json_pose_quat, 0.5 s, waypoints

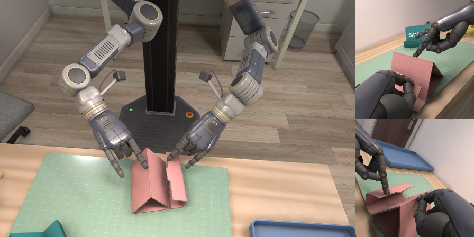R 614 12 80, 10 31 -94, 73 62 28, 0, tips 26 82 92, 21 112 122, 5 40 64, -10 38 59, -39 124 84. L 560 143 63, -7 -49 -87, -91 38 -14, 0, tips 25 -81 93, 21 -107 124, 5 -41 64, -10 -37 59, -28 -103 103. Base. Camera 986 139 675, -65 -2 -76, -8 100 4
{"right": {"position": [0.614, 0.012, 0.080], "rotation": [0.020, -0.404, -0.899, -0.166], "gripper": 0.000, "thumb": [0.026, 0.082, 0.092], "index": [0.021, 0.112, 0.122], "middle": [0.005, 0.040, 0.064], "ring": [-0.010, 0.038, 0.059], "little": [-0.039, 0.124, 0.084]}, "left": {"position": [0.560, 0.143, 0.063], "rotation": [0.164, 0.522, -0.814, 0.193], "gripper": 0.000, "thumb": [0.025, -0.081, 0.093], "index": [0.021, -0.107, 0.124], "middle": [0.005, -0.041, 0.064], "ring": [-0.010, -0.037, 0.059], "little": [-0.028, -0.103, 0.103]}, "base": [0.000, 0.000, 0.000]}

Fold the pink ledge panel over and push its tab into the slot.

{"right": {"position": [0.612, 0.013, 0.075], "rotation": [0.025, -0.403, -0.902, -0.153], "thumb": [0.026, 0.082, 0.091], "index": [0.021, 0.106, 0.124], "middle": [0.005, 0.040, 0.063], "little": [-0.039, 0.125, 0.084]}, "left": {"position": [0.558, 0.147, 0.037], "rotation": [0.164, 0.523, -0.815, 0.189], "thumb": [0.025, -0.082, 0.091], "index": [0.021, -0.106, 0.124], "little": [-0.028, -0.104, 0.102]}}
